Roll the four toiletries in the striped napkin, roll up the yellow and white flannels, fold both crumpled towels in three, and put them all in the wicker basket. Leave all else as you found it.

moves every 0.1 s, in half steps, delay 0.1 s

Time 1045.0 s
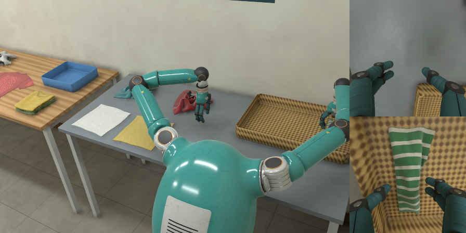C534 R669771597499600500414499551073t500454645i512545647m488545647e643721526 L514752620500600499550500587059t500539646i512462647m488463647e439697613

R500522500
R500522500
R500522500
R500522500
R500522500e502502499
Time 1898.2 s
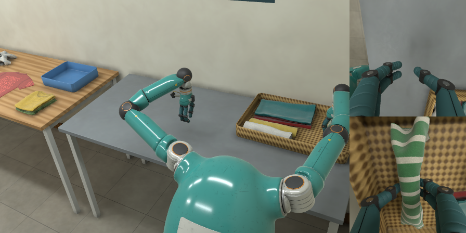C534 R666776592500600500414500550025t500479646i512521647m488522647e637723523 L494747610500600500550500587024t500521646i512480646m488480647e430710579

R488512507
R488510507
R487510509
R487510509
R486510508
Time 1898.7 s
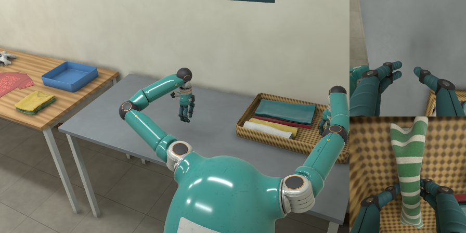C534 R663779594500600500414500551025t500479646i512521647m488522647e636725524 L494747610500600500550500587024t500521646i512480646m488480647e430710579

R486510508
R488508507
R489504506
R489502506
R491502505
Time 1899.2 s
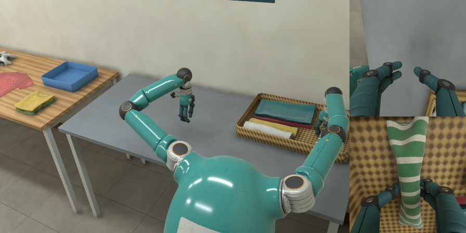C534 R659781596500600500414500551025t500479646i512521647m488522647e636726525 L494747610500600500550500587024t500521646i512480646m488480647e430710579

R493502504
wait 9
Rt500506498m500495499
R500502500t500503499i500497499m500497499
Rt500496500i500503500m500502500
Rt500495500i500505500m500504500
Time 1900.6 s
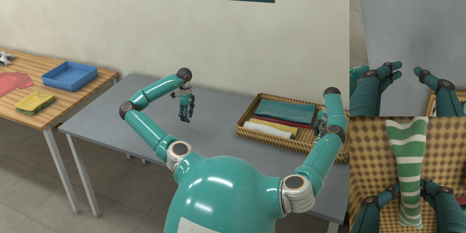C534 R659781596500600500414500550026t500478646i512521647m488522647e635726525 L494747610500600500550500587024t500521646i512480646m488480647e430710579

Rt500495500m500504500
hold
hold
hold
Rt500496500i500504500m500504500
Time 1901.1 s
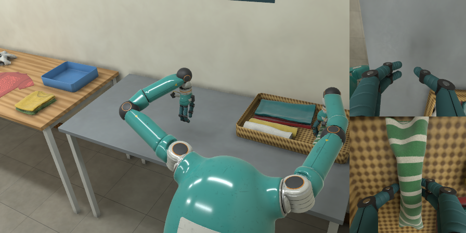C534 R659781596500600500414500550035t500473646i512526647m488526647e635726525 L494747610500600500550500587024t500521646i512480646m488480647e430710579

hold
hold
hold
Rt500496500i500504500m500504500
hold
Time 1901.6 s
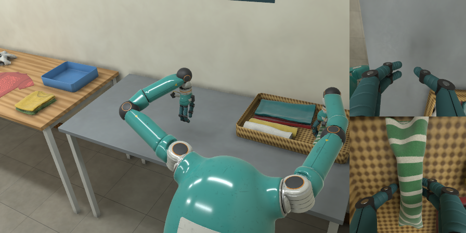C534 R659781596500600500414500550044t500469646i512530647m488530647e635726525 L494747610500600500550500587024t500521646i512480646m488480647e430710579

hold
hold
hold
hold
Rt500496500i500504500m500504500
hold
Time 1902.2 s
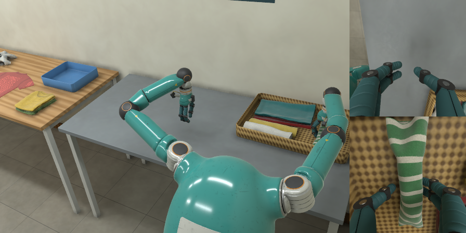C534 R659781596500600500414500550051t500465646i512533647m488533647e635726525 L494747610500600500550500587024t500521646i512480646m488480647e430710579

Rm500504500
hold
hold
hold
Rt500497500i500503500m500502500
hold
Rt500498500m500502500
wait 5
R500496500t500499500i500501500m500501500
R498492501t500497500i500503500m500503500
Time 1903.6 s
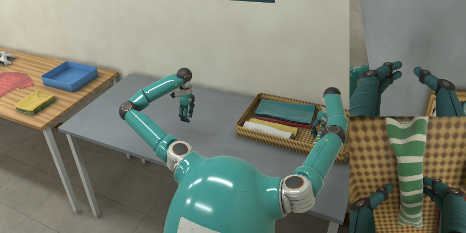C534 R659781596500600500414500550062t500460646i512539647m488539647e635726525 L494747610500600500550500587024t500521646i512480646m488480647e430710579

R496488502
R496484502
R498478501
R498474501m500501500
R497464499500498500500
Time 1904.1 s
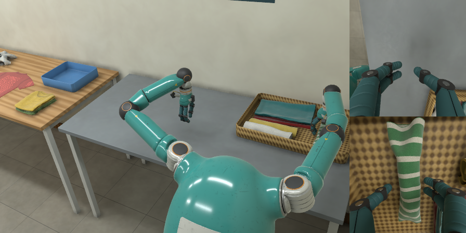C534 R658777596500600500414500551067t500457646i512541647m488541647e634723526 L494747610500600500550500587024t500521646i512480646m488480647e430710579

R497456499
R499452498
R498452496
R499454494
R495454491
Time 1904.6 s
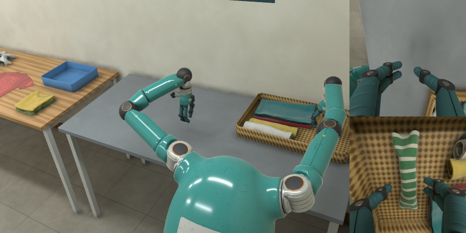C534 R658765596500600500413500550067t500457646i512541647m488542647e631717527 L494747610500600500550500587024t500521646i512480646m488480647e430710579

R490454481502500499500
R483450468504500498500e557464437
R478452455504500498500
R471454447504500498500
R470454445504500498500
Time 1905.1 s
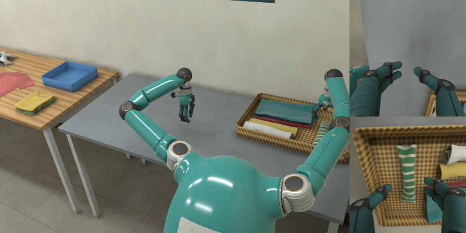C534 R653752589502600502413500550067t500457646i512541647m488542647e643709512 L494746610500600500550500587024t500521646i512480646m488480647e429710579

R470454445504500498500
R469462442504500498500
R467470438
R465482435e525486441
R465492435
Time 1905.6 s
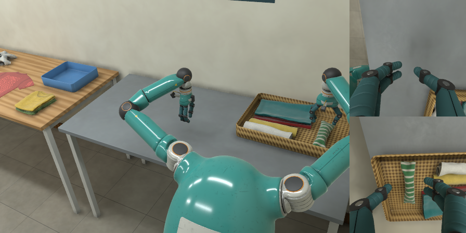C534 R645742573504600506414501550067t500457646i512541647m488542647e652705496 L494747610500600500550500587024t500521646i512480646m488480647e429710579

R466500432
R466502432
R466502432
R465500435
R470500444
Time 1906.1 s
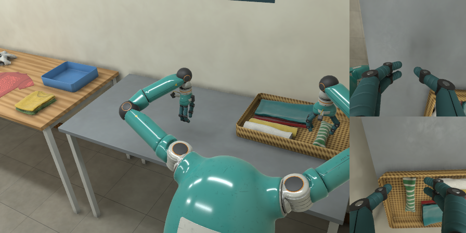C534 R636741555504600506413500550067t500457646i512541647m488542647e657704481 L494747610500600500550500587024t500521646i512480646m488480647e429710579

R478500460
R488502477e501494481
hold
R499500498500500500500
hold
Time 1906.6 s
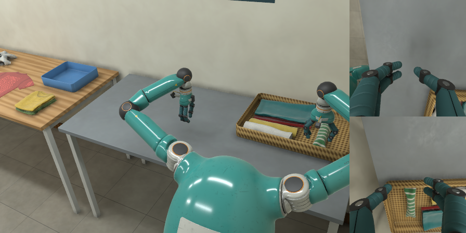C534 R631741547504600506413500550067t500457646i512541647m488542647e657704477 L494747610500600500550500587024t500521646i512480646m488480647e430710579

hold
hold
B507500500
B521500499
R503502505 B532500499
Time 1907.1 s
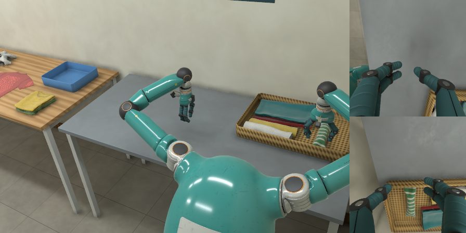C534 R633741549504600507414500550067t500457646i512541647m488542647e659704480 L495746612500600501550499586024t500521646i512480646m488480647e431710582

B534500499
B524500499
hold
hold
hold
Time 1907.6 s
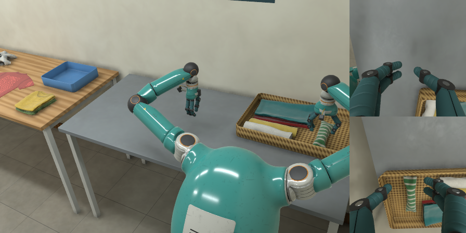C534 R639741559504600506414500550067t500457646i512541647m488542647e664704488 L501746622500600500550500586024t500521646i512480646m488480647e437710591

hold
hold
hold
hold
hold
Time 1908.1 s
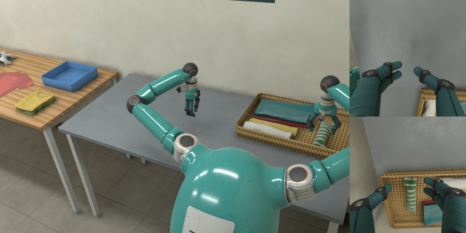C534 R638741558504600506414500551067t500457646i512541647m488542647e664704488 L501746622500600500550500586024t500521646i512480646m488480647e437710591

hold
R501502511501494497500
R502502524502486495500t500505500i500496500m500496500
R502502538503476494500t500503500i500497500m500497500
R505504547502470492500t500505499i500496499m500496499
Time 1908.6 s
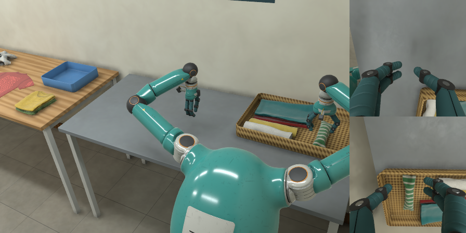C534 R639742563506600508409502542062t500460646i512539647m488540647e664704491 L501747622500600500550500586024t500521646i512480646m488480647e437710591

R505504552504466491500t500514498i500489499m500489499
R504504553504466491500t500505500i500495500m500495500
R504504550506468490500t500504500i500495500m500495500
R504504550505468488500t500504500i500496500m500497500
R505504552503468489500t500513497i500490498m500491498
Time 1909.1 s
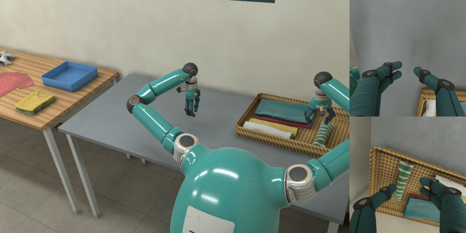C534 R640743577511598514401510512047t500468645i512532646m488532646e661705502 L501747622500600500550500586024t500521646i512480646m488480647e437710591

R505504552504466491500t500504500i500495500m500496500e487498530
R505504552504466491500t500502501i500496501m500496501
R504504550506468490500t500501502i500497501m500498502
R504506550506468490500t500503501i500496501m500497501
R505504552506468490500t500504500i500495500m500495500
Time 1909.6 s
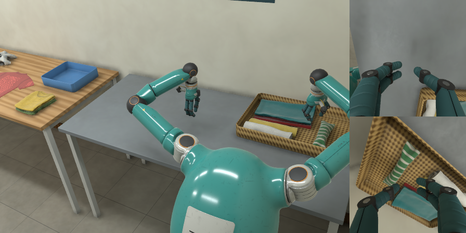C534 R642744591514597521403518482032t500476645i512524647m488526647e658706510 L501747622500600500550500586024t500521646i512480646m488480647e437710591

R507506551503468489500t500505500i500495500m500494500
R507508551503466489500i500495500
R509514559505468488500t500502500i500498500m500498500
R513520566504472486500t500508497i500493498m500494498
R513526570503474485500t500501500i500499500m500497500e475512541
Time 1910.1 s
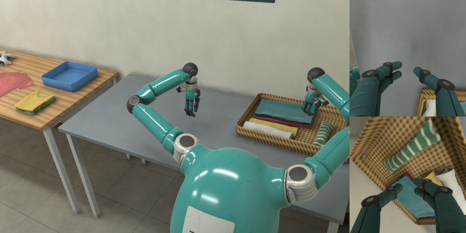C534 R644747607517595528415528455021t500481645i512518647m488520647e653709519 L501746622500600500550500586024t500521646i512480646m488480647e437710591

R516526571505474484500m500498500e474510539
R516526571505472484500e472516540
R518528570505472484500t500498501e470518541
R516528571505474484500
R516528571505474484500
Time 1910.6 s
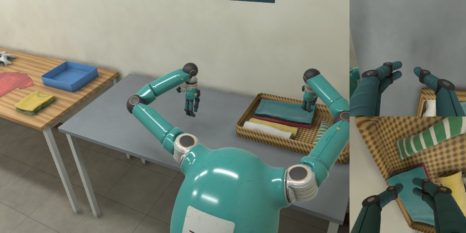C534 R649755626522591535434541437019t500481646i512518647m488518646e645713531 L501746622500600500550500586024t500521646i512480646m488480647e437710591

R515530569505472484500
R517528568505474484500
R514530556504478486500
R511532542503484489500
R508530527
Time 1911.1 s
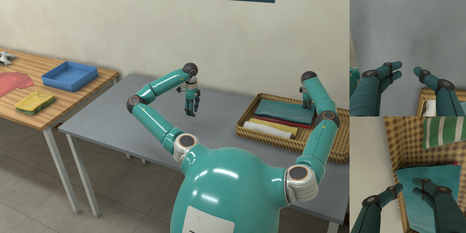C534 R652763642525587543455549426020t500481646i512518647m488518646e633720542 L501747622500600500550500586024t500521646i512480646m488480647e437710591

R504526516501498497500
R503524510
R504526507
R503526505
R503524505
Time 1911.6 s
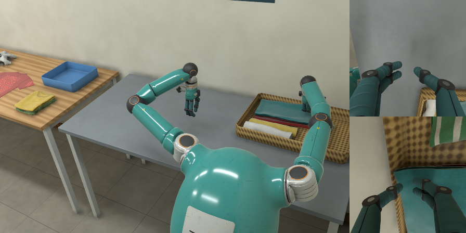C534 R653770644525587543456550425020t500481646i512518647m488518646e629725545 L501747622500600500550500586024t500521646i512480646m488480647e437710591

R502520504
R501516502
R501508502
hold
hold
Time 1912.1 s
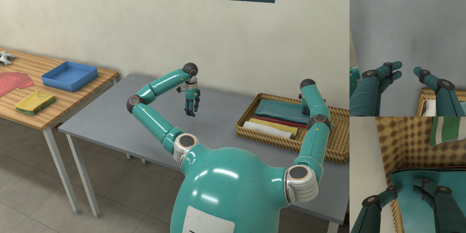C534 R654773645525587543456550425020t500481646i512518647m488518646e629727546 L501747622500600500550500586024t500521646i512480646m488480647e437710591

R500500500
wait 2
R499502498
R498504496
R497506495
R496504493
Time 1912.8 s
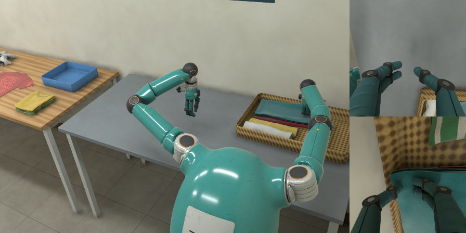C534 R653774644525587543456550425019t500481646i512517647m488518646e631727544 L501747622500600500550500586024t500521646i512480646m488480647e437710591

R496502493
R496502493498498501500i500501500
R495502491
R495500491498500501500
R496500493
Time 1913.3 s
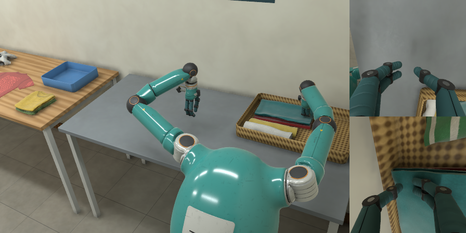C534 R652774642525587543456549425019t500481646i512517646m488517646e634726542 L501747622500600500550500586024t500521646i512480646m488480647e437710591

R496500493498500501500i500502500
hold
R498502496
Ri500502501m500501501
hold
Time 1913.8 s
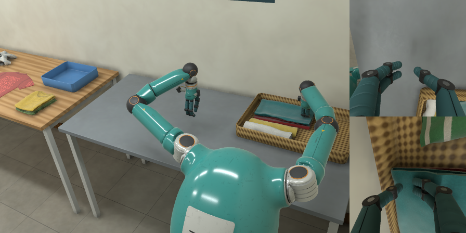C534 R652775641524587542456549424019t500481646i512517646m488517646e635726542 L501747622500600500550500586024t500521646i512480646m488480647e437710591

Ri500502501
R500500500m500501500
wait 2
R500496500
R500490500i500502501
R500484500
R500480500499500503500i500501500
R500478500i500499500
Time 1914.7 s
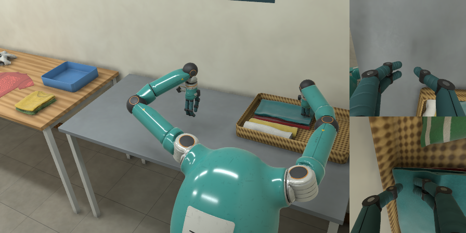C534 R652772641524588542456548424021t500481646i512519647m488518647e635725542 L501747622500600500550500586024t500521646i512480646m488480647e437710591

R499476498t500499500i500500499m500501500
R495462491498500501500e502474495
R491448484496500502500t500497500i500502500m500502500e502464495
R489438479495500503500i500502500
R489434479495500503500t500497500i500503500m500503500
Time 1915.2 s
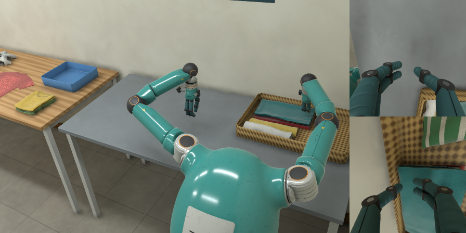C534 R650762639523589540455546423023t500479646i512520647m488520647e635718541 L501746622500600500550500586024t500521646i512480646m488480647e437710591

R489436479493500504500
R489438479493500504500t500498500i500502500m500503500
R489450483495500503500
R493464488i500501500m500501500
R496480493498500501500
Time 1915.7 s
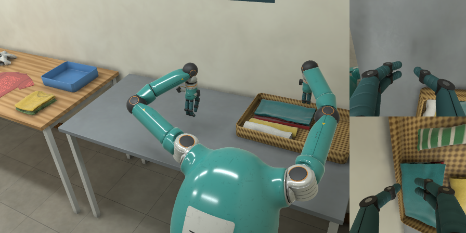C534 R648746634520591536454541421029t500476646i512522647m488523647e632710540 L501747622500600500550500586024t500521646i512480646m488480647e437710591

hold
hold
hold
R495500482498500501500t500498500i500501500m500501500 Lt500502500i500498500m500498500
R488498461495500503500t500496500i500504500m500503500 L499498498t500504500i500496500m500496500
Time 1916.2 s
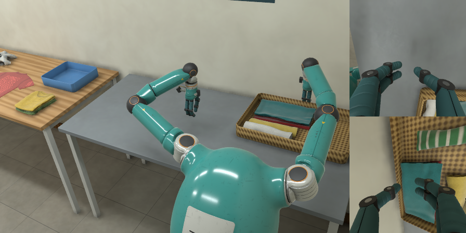C534 R647745633520592535454540421030t500476646i512523647m488523647e634710539 L501747622500600500550500586024t500521646i512480646m488480647e437710591

R483498439491500505500e550484454 L500496496
R477498424489500506500m500503500e554482448 L500494496t500503500i500496500m500496500
R476496418489500506500t500497500i500503500m500504500e553490446 L498494496t500504500i500496500m500496500
R475496416488500507500t500497500i500503500e546496450 L498494496i500496500m500496500
R475496416488500507500t500496500i500504500m500504500e540494451 L500494496t500504500i500496500m500496500
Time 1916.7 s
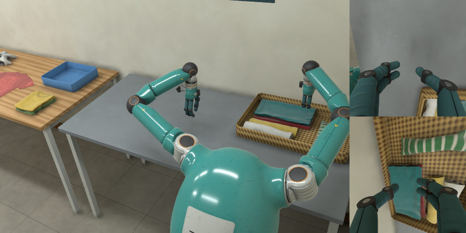C534 R642744615516595528452533418039t500472646i512527647m488527647e648707525 L501745621500600500550500586035t500527646i512474646m488474647e436710590

R475496416488500507500e535492451 L500496496t500503500i500497500m500497500
R473496417489500508500t500496500i500504500m500504500 L498496496t500505500i500495500m500496500
R473496417487500509500 L498494496
R475498416486500508500t500495500i500505500m500505500 L498494496t500505500i500495500m500495500
R475496416488498507500t500497500i500503500 L500494496
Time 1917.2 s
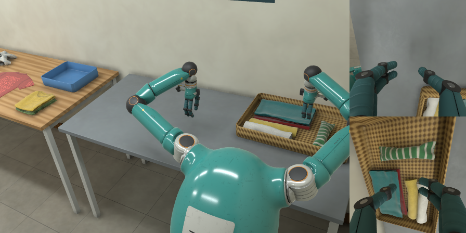C534 R634743592510598518450521416048t500467646i512532647m488532647e656706512 L501744620500600500550500586046t500532646i512469646m488469647e436709590

R473496417488498507500t500495500i500505500m500505500e519490456 L500496496t500505500i500495500m500494500
R473496417488500507500 L499496498m500496500
R473496417488500507500t500495500i500505500m500505500 L499494498t500505500i500495500m500495500
R476498418488500507500 L498494496
R476498418488500507500t500496500i500505500m500505500 L500496496t500505500i500495500m500495500
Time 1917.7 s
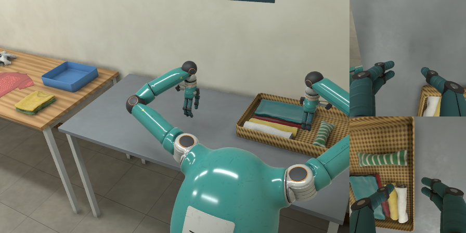C534 R627742569505599509450510414060t500461646i512538647m488538647e661704500 L500743619500600500550500586059t500538646i512463646m488463647e436709590

R475496420488500507500t500497500e511494458 L500496496
R479498436489500506500t500497500i500504500m500503500e508492464 L499496498t500504500i500496500m500496500
R484498454491500505500 L499496498i500497500
R492498477
R498500492
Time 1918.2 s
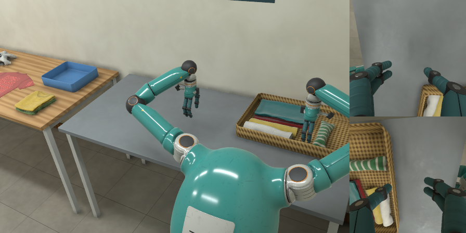C534 R622741552501600500449501414069t500457646i512543647m488542647e663703492 L500741618500600500550500586068t500543646i512458646m488458647e436709590

hold
hold
hold
hold
hold
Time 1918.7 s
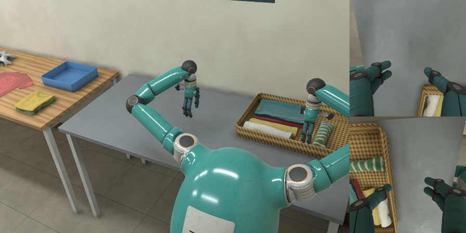C534 R622741552500600500449500414069t500456646i512543647m488542647e663703492 L500741618500600500550500586069t500544646i512457646m488458647e436709590

hold
hold
hold
hold
hold
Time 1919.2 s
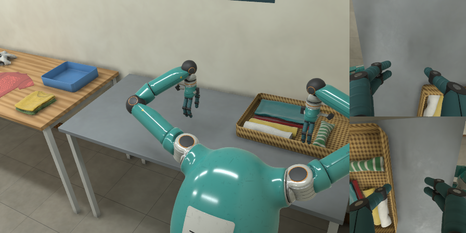C534 R622741552500600500449500414069t500456646i512543647m488542647e663703492 L500741618500600500550500586069t500544646i512457646m488458647e436709590

done
